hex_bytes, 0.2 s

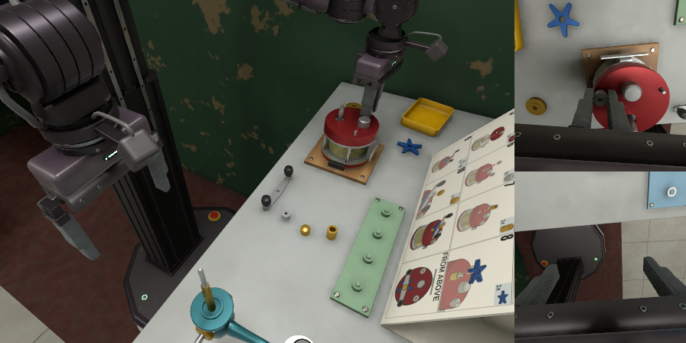R -172 311 250, 0 100 0, -51 0 -86, 110. L 224 378 570, 0 100 0, -66 0 -75, 17. Base. Camera 489, -2 70 72, 100 3 0

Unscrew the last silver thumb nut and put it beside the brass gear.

8008008008008008000008008008008047FF253FFF800800800
